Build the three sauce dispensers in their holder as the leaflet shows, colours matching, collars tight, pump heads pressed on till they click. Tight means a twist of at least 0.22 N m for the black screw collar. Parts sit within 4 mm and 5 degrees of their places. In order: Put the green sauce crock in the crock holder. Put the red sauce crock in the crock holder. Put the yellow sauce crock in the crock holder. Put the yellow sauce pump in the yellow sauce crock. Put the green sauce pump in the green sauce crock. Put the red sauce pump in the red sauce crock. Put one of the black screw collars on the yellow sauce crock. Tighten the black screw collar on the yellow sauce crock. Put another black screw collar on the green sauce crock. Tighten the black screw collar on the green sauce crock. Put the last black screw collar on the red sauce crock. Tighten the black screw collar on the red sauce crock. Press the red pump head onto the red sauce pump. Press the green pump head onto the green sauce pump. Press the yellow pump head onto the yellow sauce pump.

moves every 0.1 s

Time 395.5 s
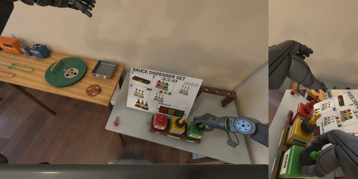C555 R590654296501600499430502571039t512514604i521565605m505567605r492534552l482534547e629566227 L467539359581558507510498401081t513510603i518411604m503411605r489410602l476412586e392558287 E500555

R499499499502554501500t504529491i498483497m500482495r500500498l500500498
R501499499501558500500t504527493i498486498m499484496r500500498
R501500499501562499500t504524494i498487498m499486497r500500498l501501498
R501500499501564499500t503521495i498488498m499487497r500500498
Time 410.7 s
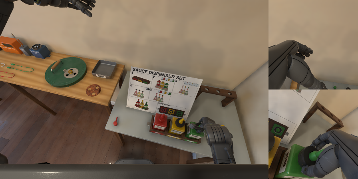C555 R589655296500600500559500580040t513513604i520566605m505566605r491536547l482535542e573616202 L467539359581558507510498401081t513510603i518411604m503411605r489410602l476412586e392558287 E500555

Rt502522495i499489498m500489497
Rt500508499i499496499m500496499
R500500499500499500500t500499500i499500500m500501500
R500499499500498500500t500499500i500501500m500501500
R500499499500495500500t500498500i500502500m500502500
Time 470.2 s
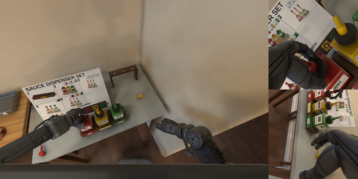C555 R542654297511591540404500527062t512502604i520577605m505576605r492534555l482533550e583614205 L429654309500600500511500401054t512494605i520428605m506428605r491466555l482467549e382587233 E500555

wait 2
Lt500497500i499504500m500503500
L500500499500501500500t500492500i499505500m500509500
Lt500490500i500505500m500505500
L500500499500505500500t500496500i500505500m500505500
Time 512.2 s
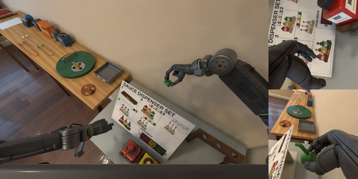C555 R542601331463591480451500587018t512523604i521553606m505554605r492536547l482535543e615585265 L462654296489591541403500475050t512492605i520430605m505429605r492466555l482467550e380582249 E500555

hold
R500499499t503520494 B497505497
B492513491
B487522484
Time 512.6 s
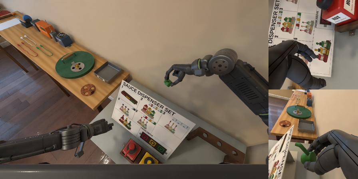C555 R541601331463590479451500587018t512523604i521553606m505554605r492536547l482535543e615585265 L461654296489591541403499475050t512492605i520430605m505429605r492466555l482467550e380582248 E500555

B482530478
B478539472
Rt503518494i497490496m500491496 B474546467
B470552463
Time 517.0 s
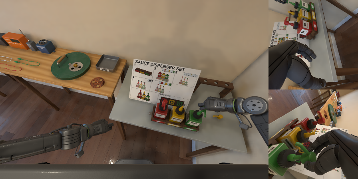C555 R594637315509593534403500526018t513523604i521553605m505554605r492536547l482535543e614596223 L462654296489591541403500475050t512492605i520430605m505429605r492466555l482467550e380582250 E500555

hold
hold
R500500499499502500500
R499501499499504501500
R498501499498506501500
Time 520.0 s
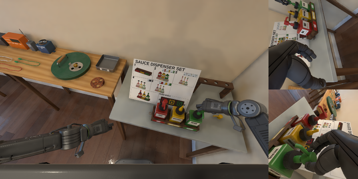C555 R593642315511595529407500536018t511523604i520553605m505554605r492536547l482535543e613598223 L462654296489591541403500475050t512492605i520430605m505429605r492466555l482467550e381582250 E500555

Rt502510498i499495499m500495498
R500500500500501500500t500501500i501500500m501500500
Rt500499500i500501500m500501500
Rt500499500i500502500m500502500
Rt500499500i500502500m500502500
R500499499t500498500i500503500m500503500
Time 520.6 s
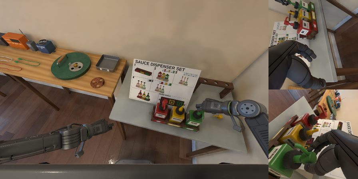C555 R593642315511595529407500537023t510520604i521555605m506557605r492536547l482535543e612598222 L462654296489591541403500475050t512492605i520430605m505429605r492466555l482467550e380582250 E500555

R500496499t501493500i500510500m500508500r500500501l500499503
R500490499t502488500i499515500m500513500r500498505
R504483500501502500500r500499504l500499505
R511476501501506500500m500507500
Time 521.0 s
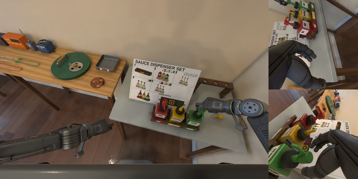C555 R594638315512595529408500538047t512509604i520569605m506569605r492534551l482534547e613597222 L462654296489591541403500475050t512492605i520430605m505429605r492466555l482467550e380582250 E500555

R522473503501513499500r500500502
R536472505500521499500l500500501
R547479507500529498500r500500502l500500501
R556490509500536498500r500500502
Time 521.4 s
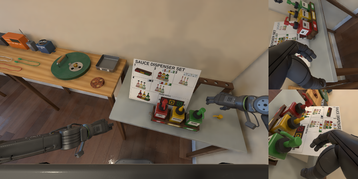C555 R606630317520595525420501560050t512508604i520571605m506570605r492534553l481534548e615595221 L462654296489591541403500475050t512492605i520430605m505429605r492466555l482467550e380582250 E500555

R559505510501540497500
R557520510501543497500l501500501
R551534509501544497500r500500501e480526506
R545548508501544497500e471535512
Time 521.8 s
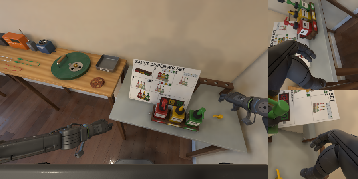C555 R625637320531594513457502590050t512508604i520571605m506570605r492534555l482534549e611598221 L462654296489591541403500475050t512492605i520430605m505429605r492466555l482467550e380582250 E500555

R540557508501544496500l500499501
R538562507501543496500
R535564507501543496500
R534565507501542496500
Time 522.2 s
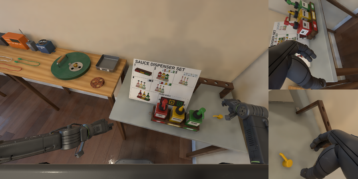C555 R639658322536593496506502600050t512508604i520571605m506570605r492534555l482533550e600611229 L462654296489591541403500475050t512492605i520430605m505429605r492466555l482467550e380582250 E500555

R529562506501537496500
R524556505501531497500
R516545504500522497500
R509534502500514498500
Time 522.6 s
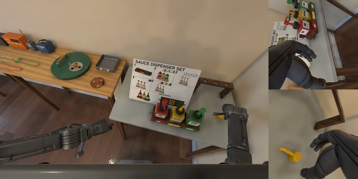C555 R648676323535592484540501592050t512508604i520571605m506570605r492534555l482533550e589618244 L462654296489591541403500475050t512492605i520430605m505429605r492466555l482467550e380582249 E500555

R504522501500508498500
R501511500
hold
hold
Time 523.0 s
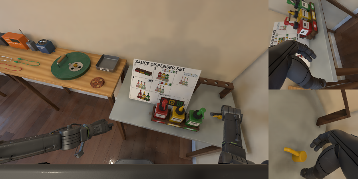C555 R648680323535592482545500590050t512508604i520571605m506570605r492534555l482533550e587618248 L462654296489591541403500475050t512492605i520430605m505429605r492466555l482467550e380582249 E500555

hold
R499506500t500503500i500497500m500497500
R499513501500499500500t500509500i500491500m500492500
R499519501t500512500i500488500m500488500
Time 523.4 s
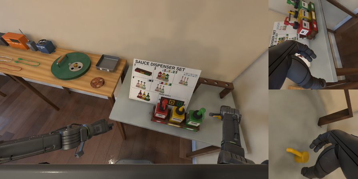C555 R648682324535592483544500590040t512512604i520565605m506566605r492534555l482533550e586618249 L462654296489591541403500475050t512492605i520430605m505429605r492466555l482467550e380582250 E500555

R499519501t500512500i500488500m500488500
R499513500t500510500i500489500m500489500
Rt500509500i500495500m500495500
Rt501500500i500497500m500496500
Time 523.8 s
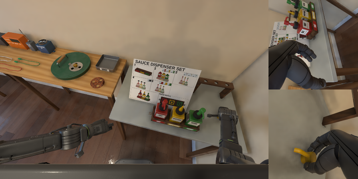C555 R648687324535592483544500590021t512522605i520556606m506555606r492534555l482533550e586618252 L462654296489591541403500475050t512492605i520430605m505429605r492466555l482467550e381582249 E500555

Rt501509497i499495498m499496498l501500499
R500501499t503520493i498489496m499490495r500500498l501500498
Rt503528489i498486495m499487494
Rr500500498l501500498
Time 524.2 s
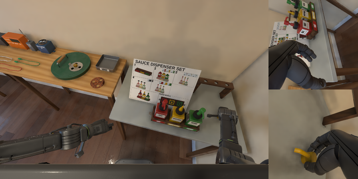C555 R648687324535592483544500590018t512523604i520554605m505554605r492534553l483533549e586618252 L462654296489591541403500475050t512492605i520430605m505429605r492466555l482467550e381582250 E500555

Rt504528489i498486496m500487495r500500498l501500498
Ri497486495r500500498
Rr500500498l500500498
Rt503526490r500500498l500500498
Rt503525491i498487496m499488495r500500498l500500498
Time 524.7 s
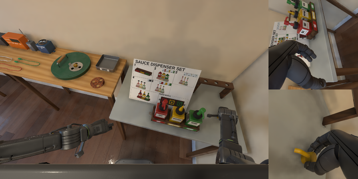C555 R648687324535592483544500590018t512523604i520554605m505554605r492534551l483533546e586618252 L462654296489591541403500475050t512492605i520430605m505429605r492466555l482467550e381582250 E500555

R500496499t503523491i498488496m499489495r500500498l500500498
R500490499t503522492r500500498
R500477499500499500500i498489497m500490496r500501498l500501499
R497464499500497500500t503521493l500501499
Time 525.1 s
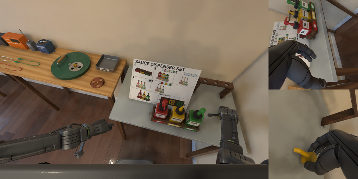C555 R648684324535592483544500590018t512523604i519554605m504554605r492534549l482533544e586618250 L462654296489591541403500475050t512492605i520430605m505429605r492466555l482467550e380582249 E500555

R491451498500494500500
R481442498500489500500t502521493i499488496r499501499l500501499
R470437497500482500500t501520493i499489496
R460437496500476500500t501519494m500491496
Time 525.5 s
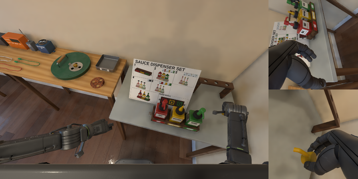C555 R643666324537592487534500594018t513523604i520554605m505554605r491535547l482534543e589618240 L462654296489591541403500475050t512492605i520430605m505429605r492466555l482467550e380582249 E500555

R452439496500471500500r500501499l500501500
R448441496500468501500
R446442495499467501500t502521493m500490496
R445443495499467501500e524482480
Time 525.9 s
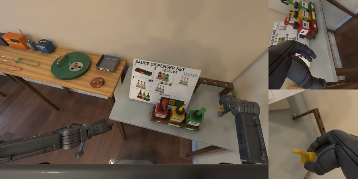C555 R627646323540592500500500600018t512522604i520554605m505554605r491536547l482535543e595614228 L462654296489591541403500475050t512492605i520430605m505429605r492466555l482467550e380582250 E500555

R443449495499466501500t503522492i498489496
R440457495500466501500
R437470495500466501500
R433484495500466501500t503523492m500489495
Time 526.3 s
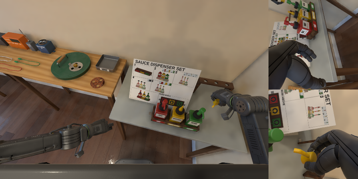C555 R607631323537592515463500593018t512523604i520554605m505554605r491536547l482535543e602609224 L462654296489591541403500475050t512492605i520430605m505429605r492466555l482467550e380582250 E500555

R429497495499467501500
R427507495499467502500e502499504
R430513495500469502500
R438515496500473502500
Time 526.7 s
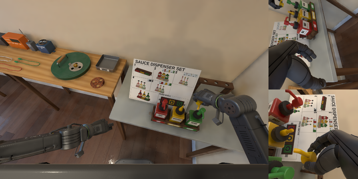C555 R584632322529592526431501573018t512523604i520554605m505554605r491536547l482535543e603608225 L462654296489591541403500475050t512492605i520430605m505429605r492466555l482467550e380582250 E500555

R452515496500479501500
R467513497500486501500
R481510498500491501500
hold
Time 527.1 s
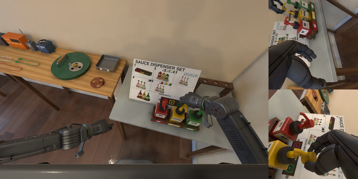C555 R570637321523592531418501558018t512523604i520554605m505554605r491536547l482535543e603609227 L462654296489591541403500475050t512492605i520430605m505429605r492466555l482467550e381582250 E500555

R497502499
hold
hold
R500500499500502501500
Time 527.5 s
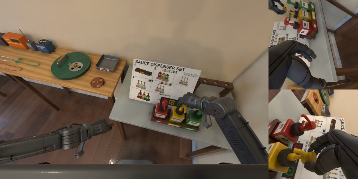C555 R569637321522592532417500556018t512523604i520554605m505554605r491536547l482535543e603609227 L462654296489591541403500475050t512492605i520430605m505429605r492466555l482467550e381582250 E500555

R499500499499504501500
R499501499498506502500
R498502499498508503500
R499504499498507503500
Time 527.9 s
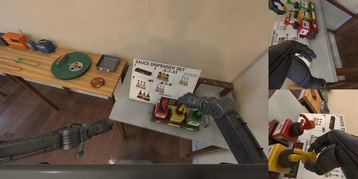C555 R569638321522593528422499562018t512523604i520554605m505554605r491536547l482535543e601610227 L462654296489591541403500475050t512492605i520430605m505429605r492466555l482467550e381582250 E500555

R499506499499505502500
R499506499499503501500
R500505499
hold
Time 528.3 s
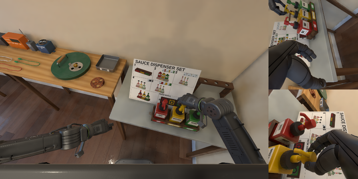C555 R569640321521594526424499565018t512523604i520554605m505554605r491536547l482535543e599611227 L462654296489591541403500475050t512492605i520430605m505429605r492466555l482467550e381582250 E500555

hold
hold
R500503499
R500506499
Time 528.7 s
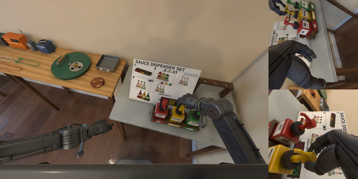C555 R569640321521594527424499565018t512523604i520554605m505554605r491536547l482535543e599611227 L462654296489591541403500475050t512492605i520430605m505429605r492466555l482467550e381583250 E500555

R500509499
R500510499
R500512499
R501513499t505524491i498488496
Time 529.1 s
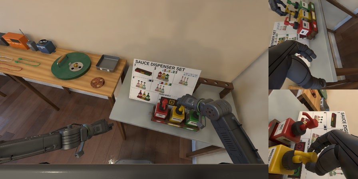C555 R569642322522594527424499565018t510523604i520553605m505554605r491536547l482535543e599612227 L462654297489591541403500475050t512492605i520430605m505429605r492466555l482467550e381583250 E500555

Rt506525490m500488495
Rt506526490
R501503500t506527490i498487496m500487495
R501499500
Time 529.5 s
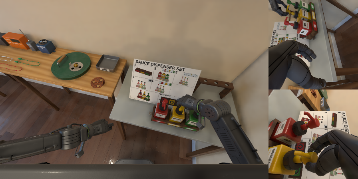C555 R569642322522594527424499565018t509523604i520553605m505554604r491536547l482535543e599612226 L462654297489591541403500475050t512492605i520430605m505429605r492466555l482467550e381583250 E500555

R501498500t506528489
Rt506527489
Rt505526491
Rt505524491i498488495m499488495
Rt504524492i498488496
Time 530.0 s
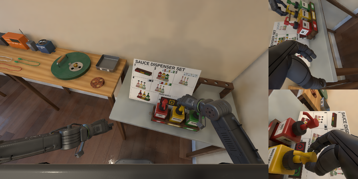C555 R569642321521594526424499565018t510523604i520553605m505554605r491536547l482535543e599611226 L462654296489591541403500475050t512492605i520430605m505429605r492466555l482467550e381582250 E500555

Rt504522492i498489496m499489495
Rt502512497i499494498m500494498
Rt500501500i500500501m501500500
Rt500499500i500501500m501501500
R501499499t500499500i500502500m500502500
Rt500498500m500502500
Rt500498500i500503500m500503500
R500496499t501493500i500509500m500508500r500499503l500498502e497502500
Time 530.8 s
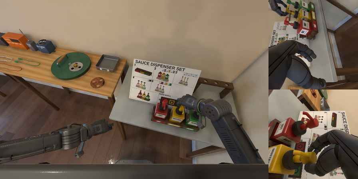C555 R569642321521594526424499565024t510520604i520556605m505557605r491536547l482535543e599611226 L462654296489591541403500475050t512492605i520430605m505429605r492466555l482467550e381582250 E500555

R500490498t502488500i499515500m500513500l500499502
R499482493499501502500r500498506l501498505
R498475485496503505500i500507500m500507500r500500504l500500503
R497473472492505510500r500500503l500500502e521482490
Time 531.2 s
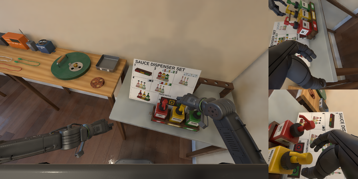C555 R568637319520595525425498566049t512509604i520570605m505570605r492534552l482533547e599611226 L462654296489591541403500475050t512492605i520430605m505429605r492466555l482467550e381582250 E500555

R495476458487508515500t501499500r500500502l500500501e530470480
R494487446482511520500l500500501e524470466
R493502438479513524500e506479453
R492520436477514527500r500500501l500500501e489488445
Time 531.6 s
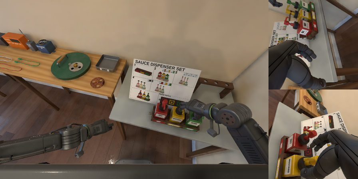C555 R566632303502600507433496574050t513508604i520571606m505570605r492534554l481533548e606603216 L462654296489591541403500475050t512492605i520430605m505429605r492466555l482467550e380582250 E500555

R493535438477514527500e479492444
R494543445478513525500r500500501l501500501e475494452
R496546455482512520500e477496464
R497541467486509515500r500499501e482499477
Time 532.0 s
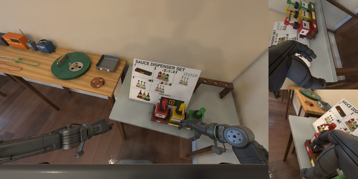C555 R563645284472595485446497584050t513508604i520571606m505570605r492534555l482533549e599601199 L462654297489591541403500475050t512492605i520430605m505429605r492466555l482467550e381582250 E500555

R498533479491505509500l500500501
R499522489495502505500
R500512495498501502500l500499501
hold
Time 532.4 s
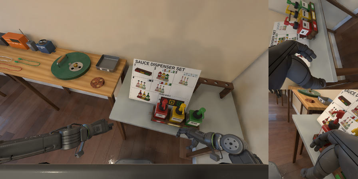C555 R562653279463591479451500587050t513508604i520571606m505570605r492533556l482533550e595601196 L462654296489591541403500475050t512492605i520430605m505429605r492466555l482467550e381582250 E500555

R500501499
hold
hold
hold
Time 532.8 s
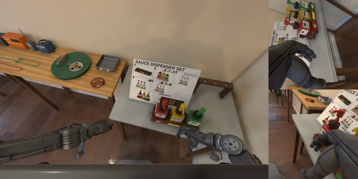C555 R562654279463591479451500587050t513508604i520571606m505570605r492533556l482532550e595601196 L462654296489591541403500475050t512492605i520430605m505429605r492466555l482467550e381582250 E500555

hold
R500500500
hold
R500500500
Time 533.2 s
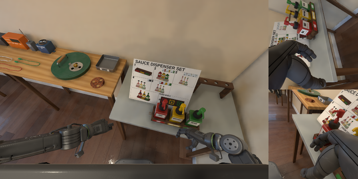C555 R562654279463591479451500587050t513508604i520571606m505570605r492533556l482532550e595601196 L462654296489591541403500475050t512492605i520430605m505429605r492466555l482467550e381582250 E500555

hold
hold
hold
hold
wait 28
done
